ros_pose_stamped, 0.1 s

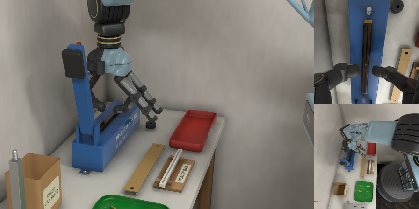R 653 -181 917, 0 0 -100, -98 18 0, 21, tips 0 -24 158, 30 122 160, 0 20 160, -30 125 157. Base. Camera 430 1016 1428, 8 -92 -37, -99 -10 3
pose: {position: {x: 0.6530, y: -0.1806, z: 0.9172}, orientation: {x: 0.642, y: -0.767, z: 0.000, w: 0.003}}
gripper: {position: 0.0213}
thumb: {thumb_x: 0.0000, thumb_y: -0.0242, thumb_z: 0.1577}
index: {index_x: 0.0303, index_y: 0.1219, index_z: 0.1596}
middle: {middle_x: 0.0000, middle_y: 0.0204, middle_z: 0.1597}
ring: {ring_x: -0.0303, ring_y: 0.1246, ring_z: 0.1568}
base: {forward: 0.0000, left: 0.0000, turn_left: 0.000}

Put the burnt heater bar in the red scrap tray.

pose: {position: {x: 0.6532, y: -0.1806, z: 0.9061}, orientation: {x: 0.642, y: -0.767, z: 0.000, w: 0.002}}
gripper: {position: 0.0235}
thumb: {thumb_x: 0.0000, thumb_y: -0.0251, thumb_z: 0.1581}
index: {index_x: 0.0303, index_y: 0.1259, index_z: 0.1566}
middle: {middle_x: 0.0000, middle_y: 0.0223, middle_z: 0.1607}
ring: {ring_x: -0.0303, ring_y: 0.1247, ring_z: 0.1568}
base: {forward: -0.0002, left: 0.0000, turn_left: 0.000}
